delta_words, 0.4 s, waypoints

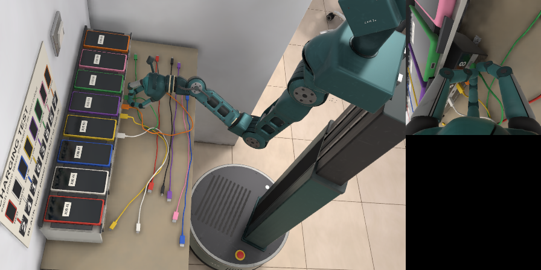R -63 1161 766, -74 68 1, 67 74 -4, 5, tips 0 3 143, 13 8 152, -13 8 151. Base. Camera 1228, 15 87 47, 99 -17 0

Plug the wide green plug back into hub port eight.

R left 8 tipaway 0 close 2t500501500i474485482m525486484
